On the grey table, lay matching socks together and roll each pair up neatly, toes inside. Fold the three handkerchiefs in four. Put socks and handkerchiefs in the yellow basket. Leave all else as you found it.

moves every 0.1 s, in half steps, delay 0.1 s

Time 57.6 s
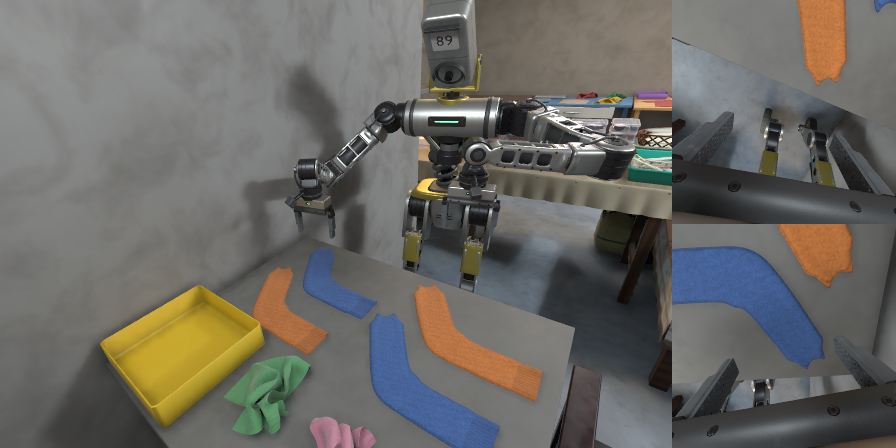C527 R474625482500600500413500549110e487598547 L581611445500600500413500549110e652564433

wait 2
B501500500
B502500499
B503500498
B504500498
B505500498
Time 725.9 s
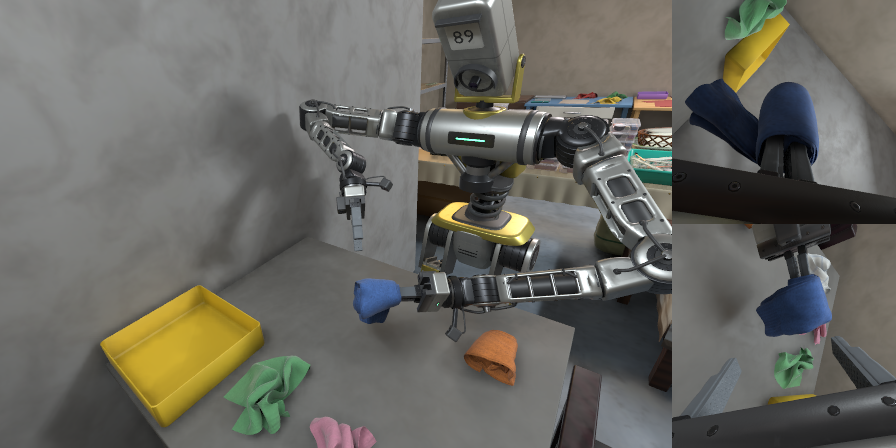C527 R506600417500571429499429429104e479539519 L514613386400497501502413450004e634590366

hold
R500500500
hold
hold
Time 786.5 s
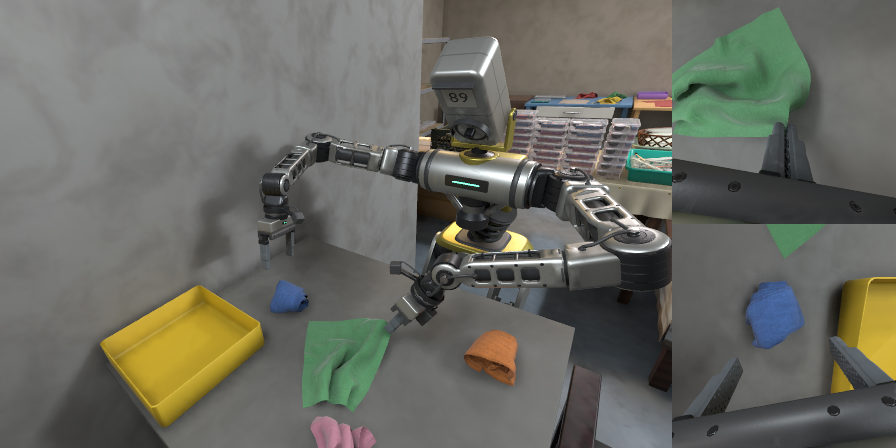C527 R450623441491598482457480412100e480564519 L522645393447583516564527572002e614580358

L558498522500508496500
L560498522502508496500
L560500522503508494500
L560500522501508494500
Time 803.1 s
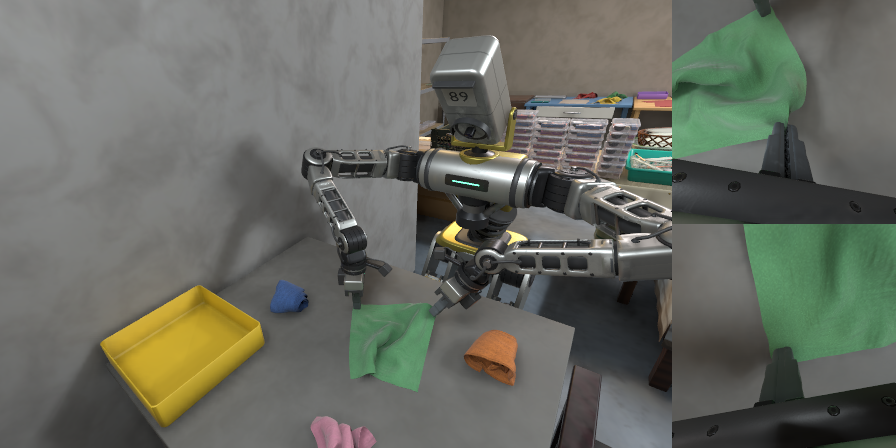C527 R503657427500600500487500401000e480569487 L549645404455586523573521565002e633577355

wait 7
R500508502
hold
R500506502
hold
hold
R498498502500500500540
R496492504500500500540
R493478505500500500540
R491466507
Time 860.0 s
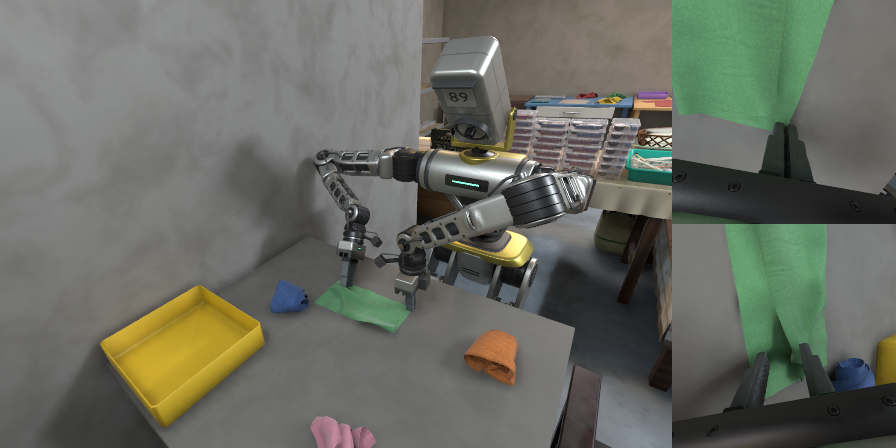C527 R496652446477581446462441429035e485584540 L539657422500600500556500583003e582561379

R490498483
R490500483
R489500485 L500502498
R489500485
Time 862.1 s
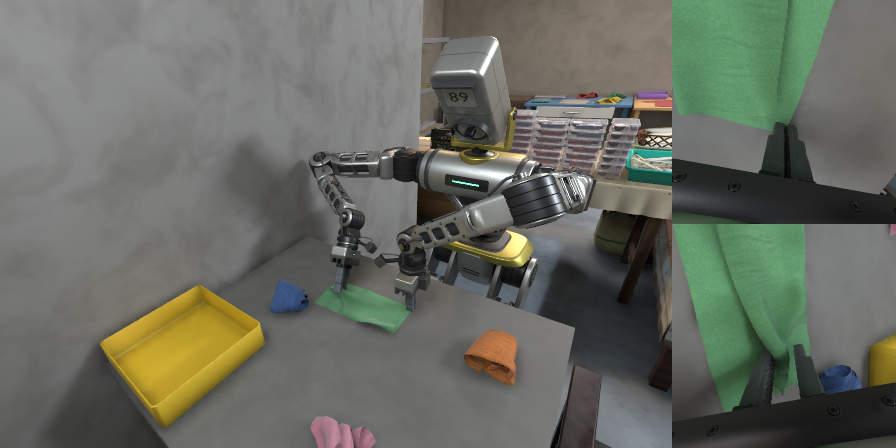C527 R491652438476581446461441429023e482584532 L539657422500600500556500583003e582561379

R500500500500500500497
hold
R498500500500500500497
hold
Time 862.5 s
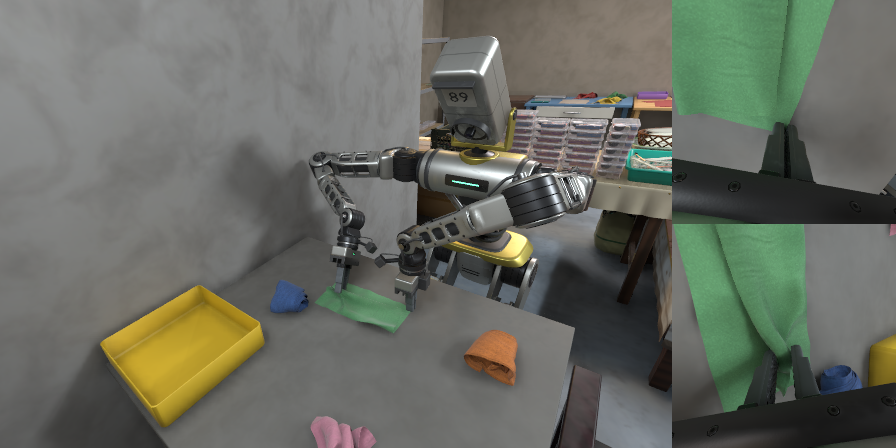C527 R491652438476581446461441429017e482584532 L539657422500600500556500583003e582561379

R500500500500500500497
hold
R500500500500500500497
hold
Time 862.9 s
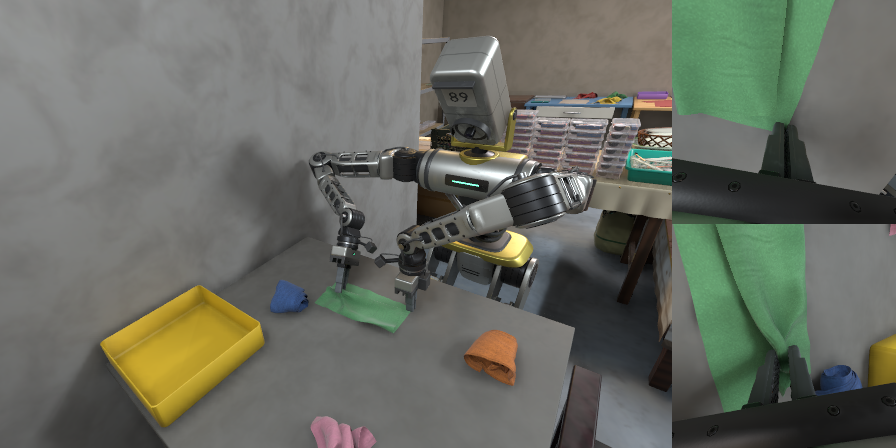C527 R491652438476581446461441429012e482584532 L539657422500600500556500583003e582561379

R500502500500500500497
hold
R500500500500500500497
hold
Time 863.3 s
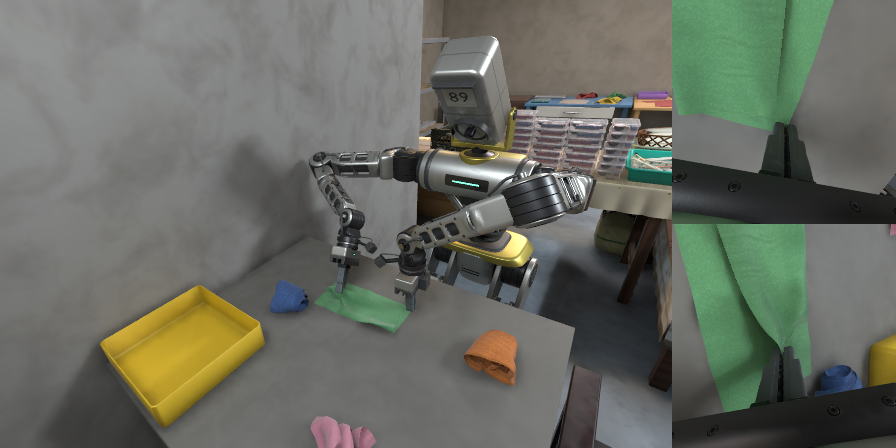C527 R491652438476581446461441429002e482584532 L539657422500600500556500583003e582561379

hold
R500500500500500500508
hold
hold
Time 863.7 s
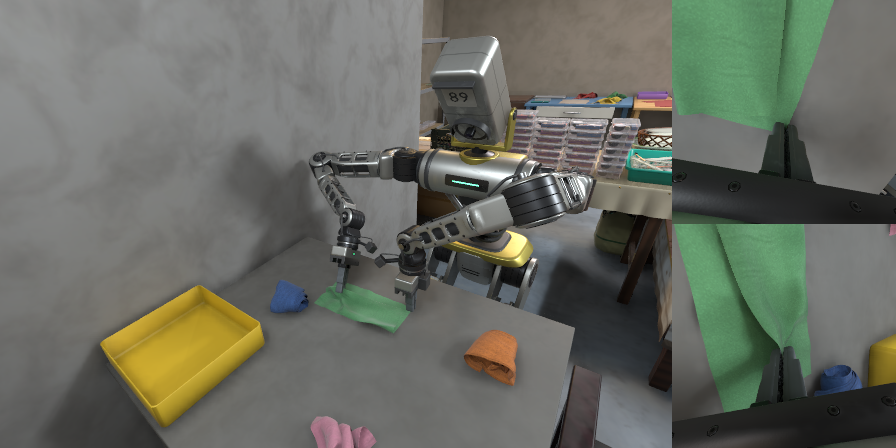C527 R491652438476581446461441429002e482584532 L539657422500600500556500583003e582561379

hold
R500502500
R500502502
R502504502
hold
R502502502
R502502502
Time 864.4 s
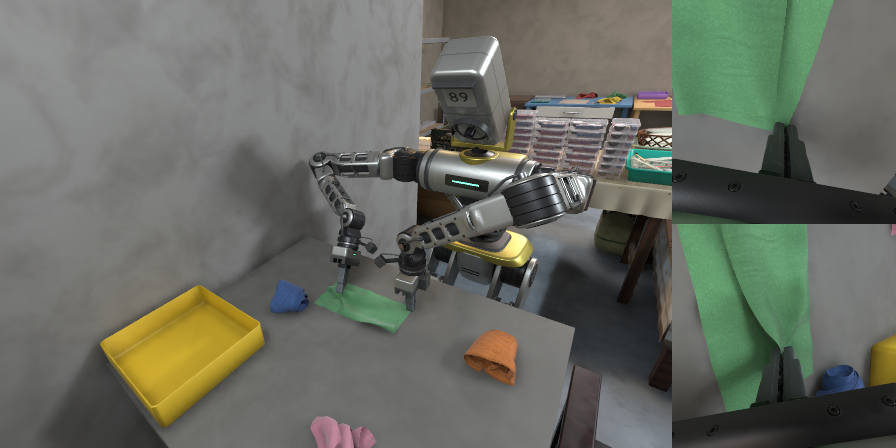C527 R491652439476581446461441429002e482584532 L539657422500600500556500583003e582561379

R502502502
R502502502
R502502502
R502502502
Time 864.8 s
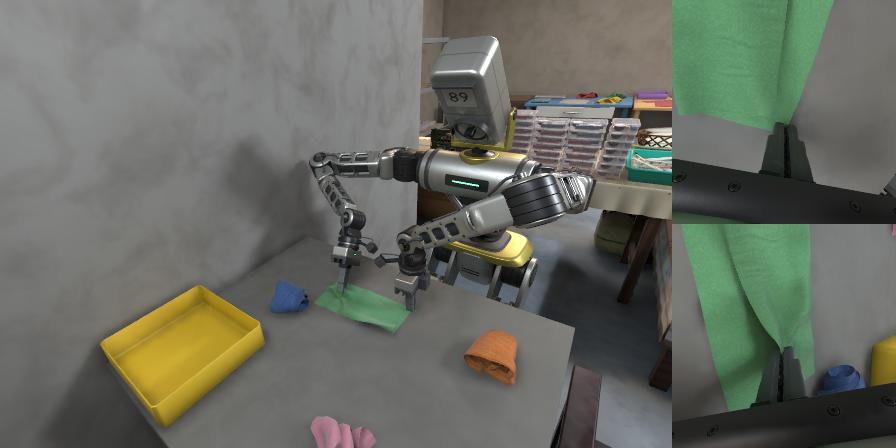C527 R491653439476581446461441429002e482584533 L539657422500600500556500583003e582561379

R502502502
hold
hold
hold
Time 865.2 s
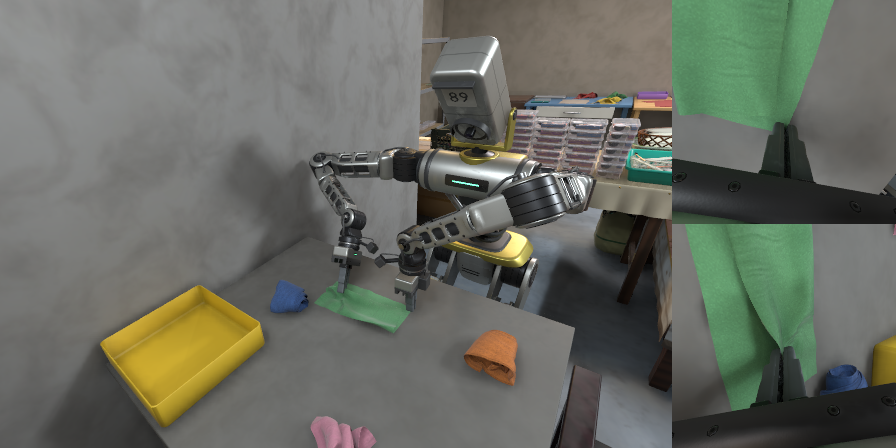C527 R492653439476581446461441429002e482584533 L539657422500600500556500583003e582561379

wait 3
R502500502
R502500504
R505502509
R507502511
R509502511
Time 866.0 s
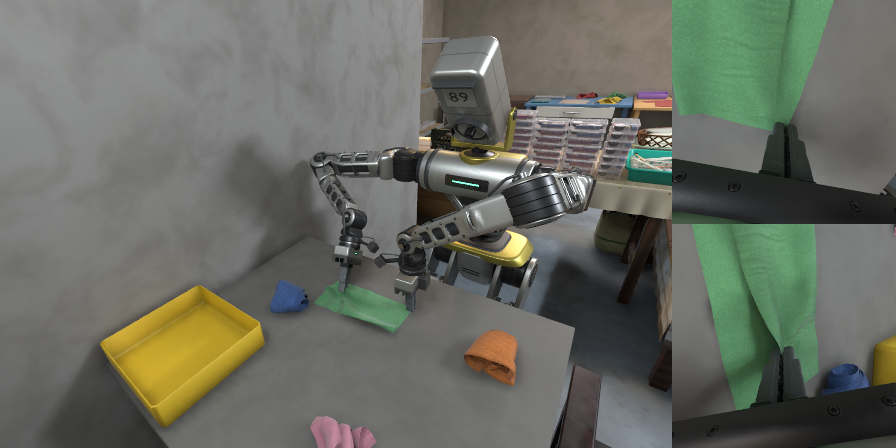C527 R493653441476581446461441429002e483585534 L539657422500600500556500583003e582561379

R509502511
R511500513
R509500513
R509502513
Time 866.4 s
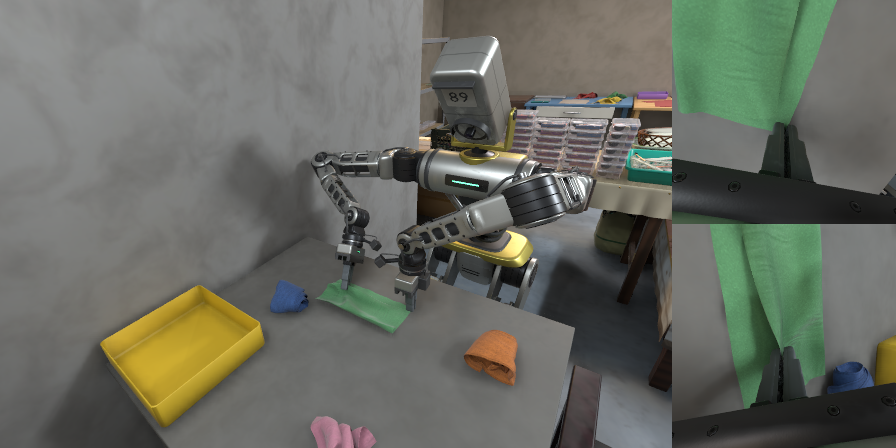C527 R495653443476581446461441429002e484585536 L539657422500600500556500583003e582561379

R509502511
R509502511
R509502513
R509500513
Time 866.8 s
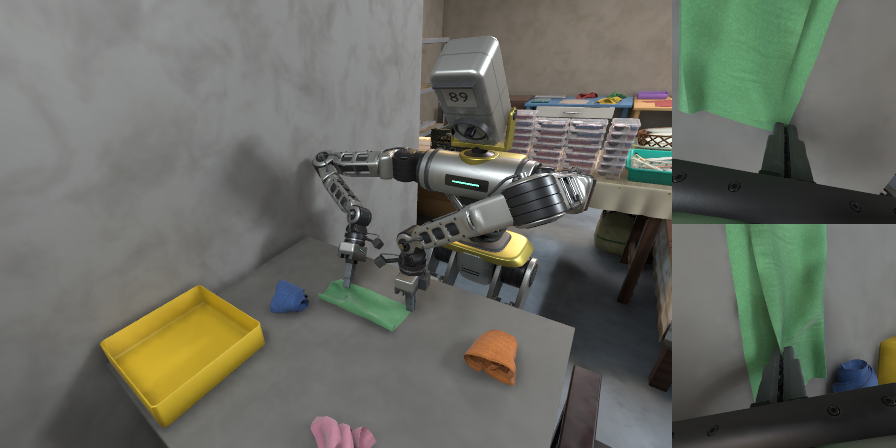C527 R497654446476581446461441429002e485585538 L539657422500600500556500583003e582561379

R509500513
R509502511
R509502511
R507500509
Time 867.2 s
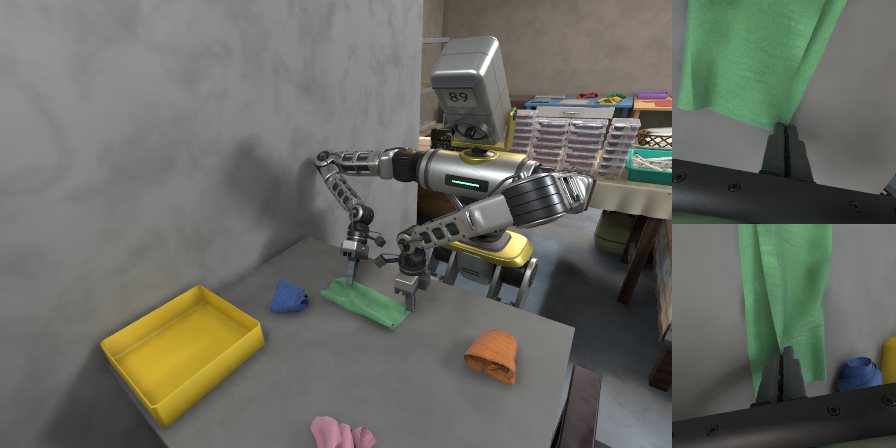C527 R499654448476581446461441429002e486585541 L539657422500600500556500583003e582561379

R503500506
hold
hold
hold
R500500498 L502496500
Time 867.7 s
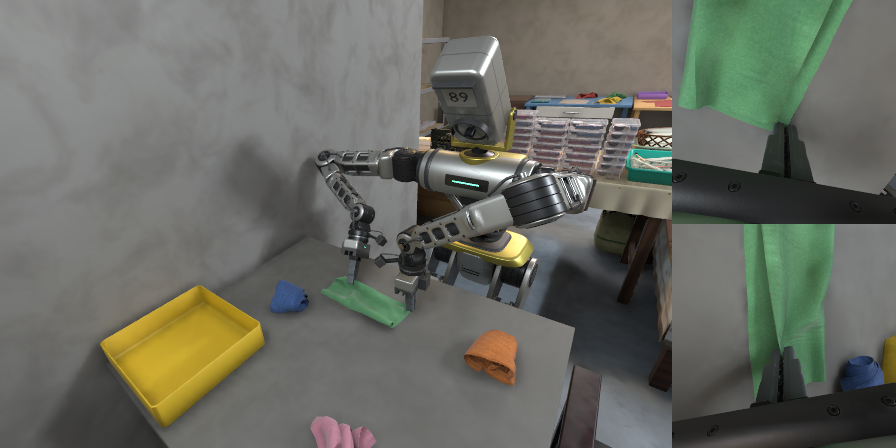C527 R499654450476581446461441429002e487585542 L539657422500600500556500583003e582561379

R498498498 L504488500
R496492496 L504476502
R496490496500500498500 L506470505500502504500
R498490496 L504474504495506512500
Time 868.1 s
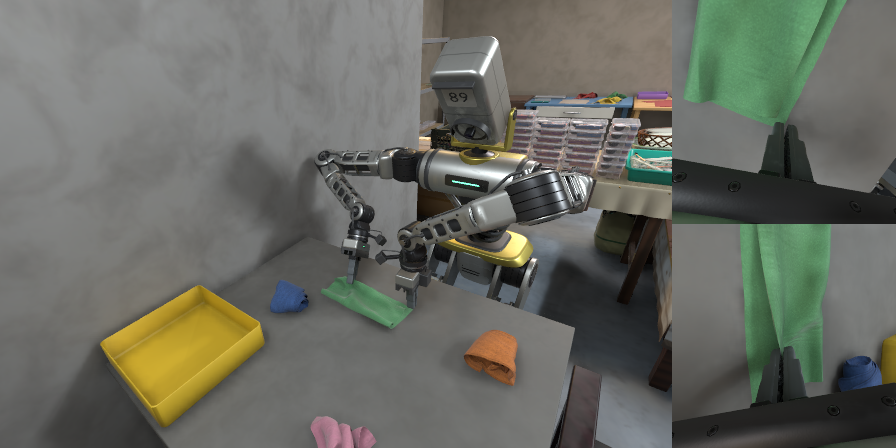C527 R499653449476581446461441429002e487585542 L540653422500600500557500582003e583560379

R496490498502502498500 L500484504490508519500
R498490498504504498500 L495490508490508523500
R498492498504504498500 L493490509490508523500e496468522
R498492496502504498500 L491490509490508523500
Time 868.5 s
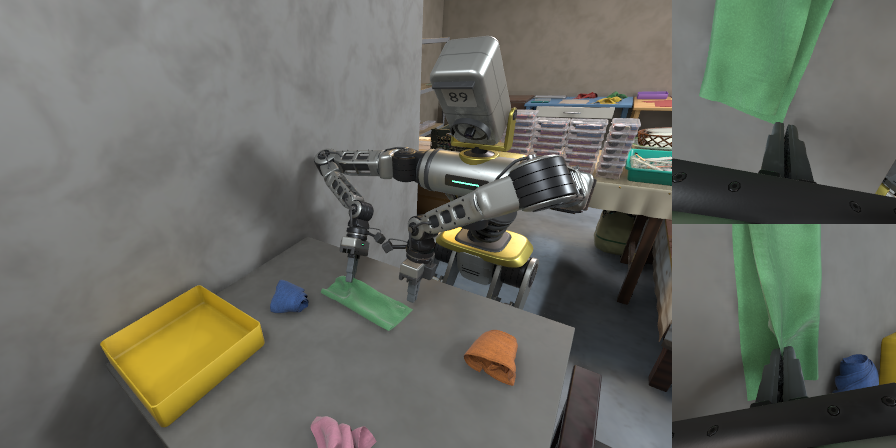C527 R499651448477582448459443429002e486584541 L540650423486599494560514579003e584554380

R498492498502504498500 L491492509488508523500
R500492498504504496500 L489494511488510523500
R500492498504504496500 L487494511488510523500
R498492498504504498500 L487496513490508523500
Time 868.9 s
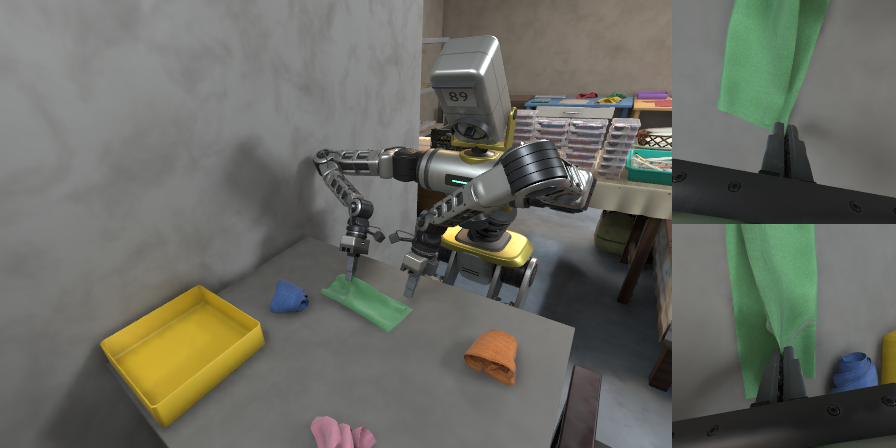C527 R498649448477584451456446428002e485584540 L537648425468594487562531573003e582549385

R498490498 L485496513490508523500
R498490498502504498500 L484498515489508525500
R496490498502504496500 L484498515487510525500
R496490496504504498500 L485498513488510523500
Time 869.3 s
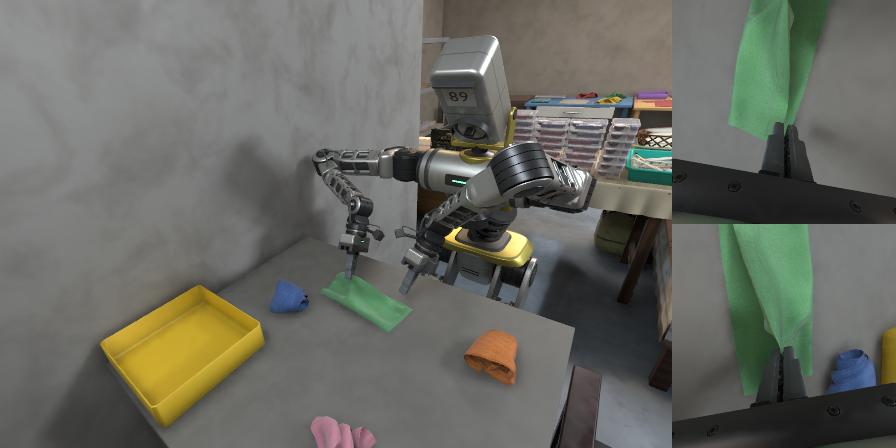C527 R498647447477585453453448429002e485583538 L534647428451585482559547566003e579550388

R495488493504504498500 L483500512490508521500
R493486491507508495500 L481512510495504514500e481532506
R491486489509512493500e487482471 L481524508497502506500e484546494
R491488489509510495500 L485524505e491544487
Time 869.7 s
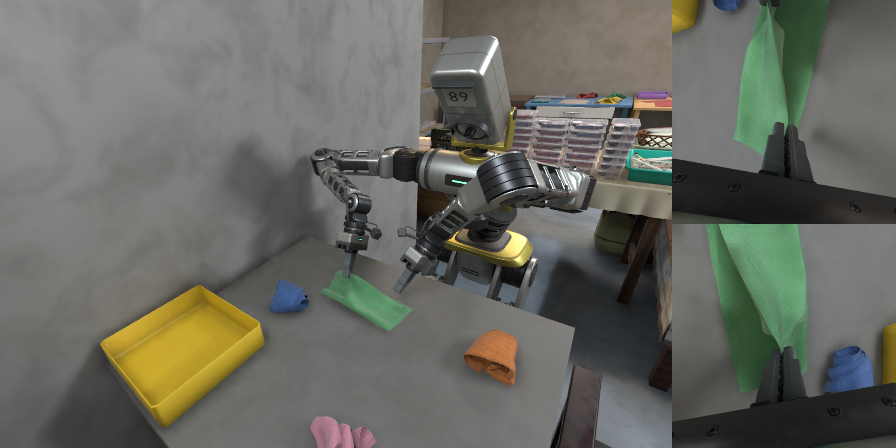C527 R497644446477588458448453429002e483582535 L530649431440577480555558560003e575555391

R493492491506506497500 L490518501e495534489
hold
L498504500
hold
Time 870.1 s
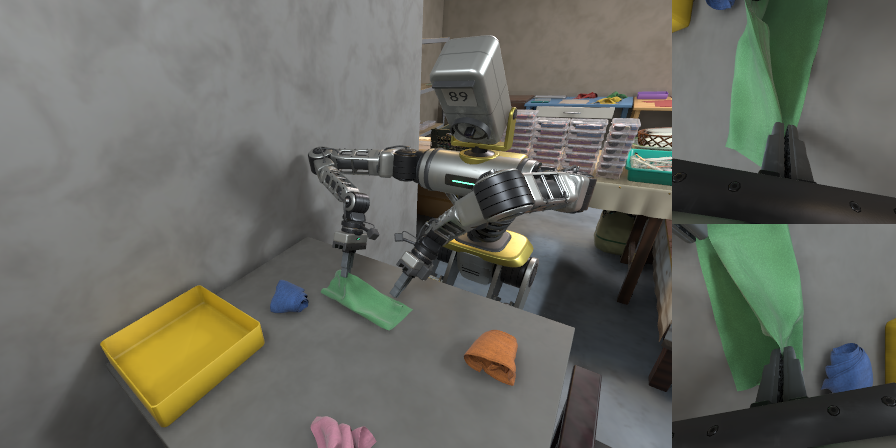C527 R495643444477590462444456429002e481579531 L529652431440577480555559559003e573562389

hold
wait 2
L500500500500500500531
hold
hold
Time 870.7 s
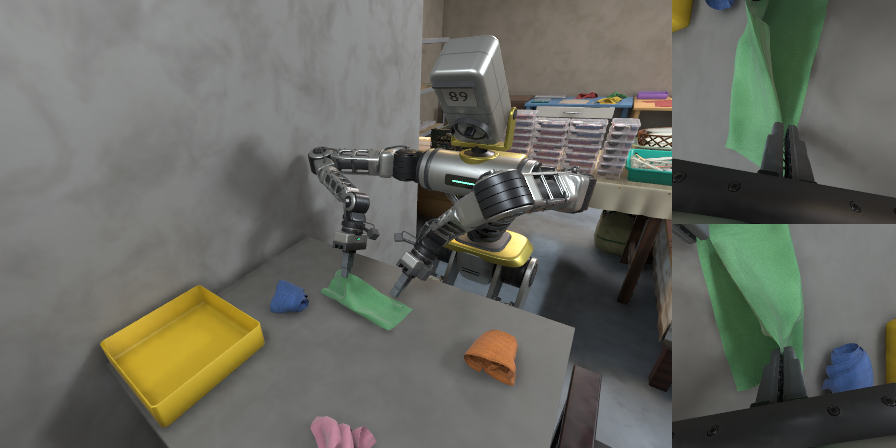C527 R496643445477590462444456429002e481579531 L529652431440577480555559559018e573562389

hold
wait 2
R498496498502500498500
R497492494504500496500
R491486489509500493500
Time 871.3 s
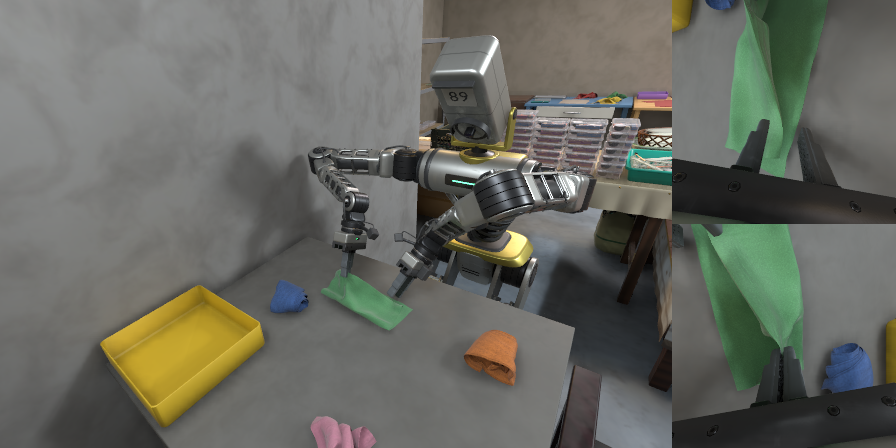C527 R495642444478590463444457429002e481579531 L529652431440577480555559559034e573562389

R487482485513502491500
R488478483513502489500
R490478483513500489500
R488478483513500489500
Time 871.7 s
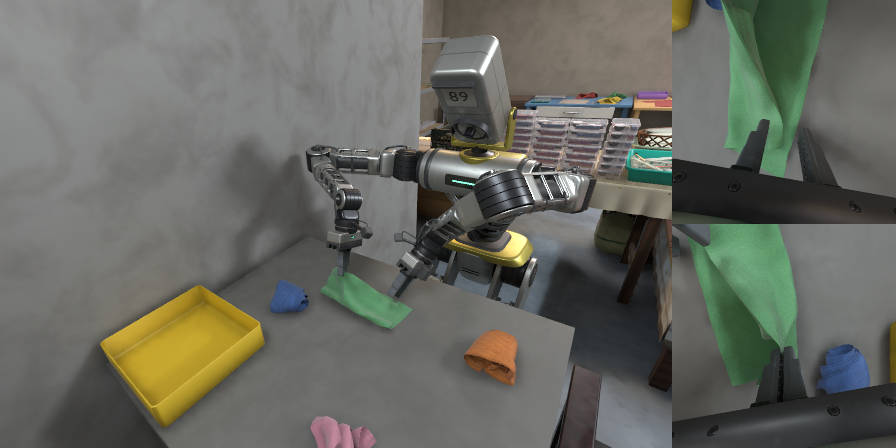C527 R493639442483594470441466427002e480576525 L529652431440577480555559559034e573562389

R488478483513500489500
R491484487511500493500
R495490491506500497500
R498496496502500498500
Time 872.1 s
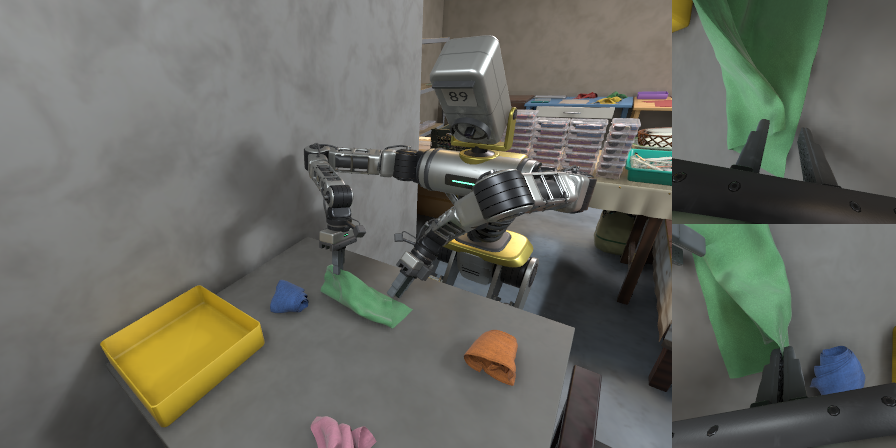C527 R491634438490597480439478424002e479573519 L529652431440577480555559559034e573562389

hold
hold
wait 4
L500496500502498498497
L500492500505496494500
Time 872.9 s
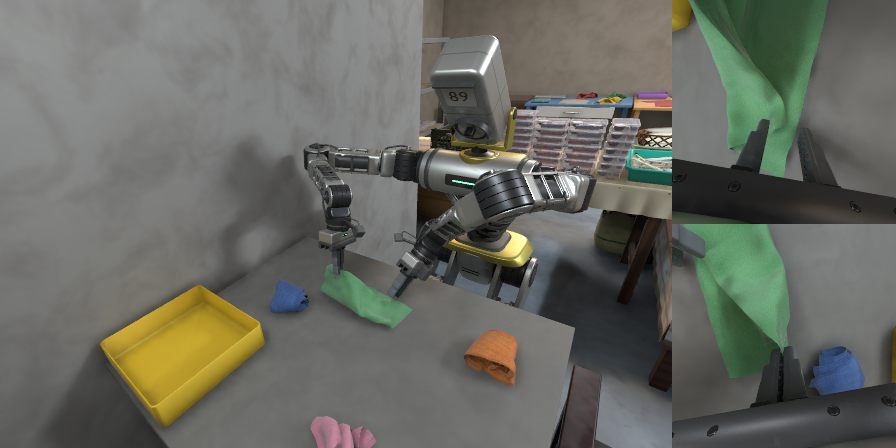C527 R491634438491598480439479424002e478573518 L529652431440577480555559559034e573562389

L498488500509494489500
L496486500514492485500
L496486500518490484500
L496490500518490484500
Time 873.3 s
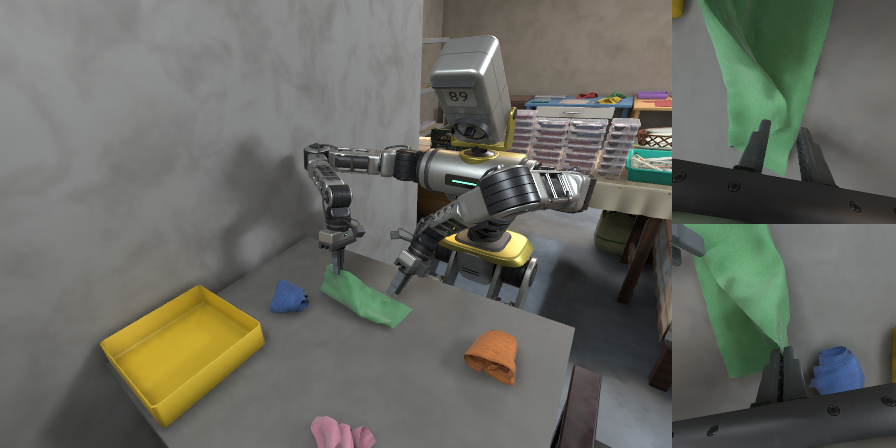C527 R491634438491598480439479424002e478573518 L528650431446583482556551565031e575559387

L494492499516490483500
L492492499516490483500
L492494499516490483500
L492498499517490486500
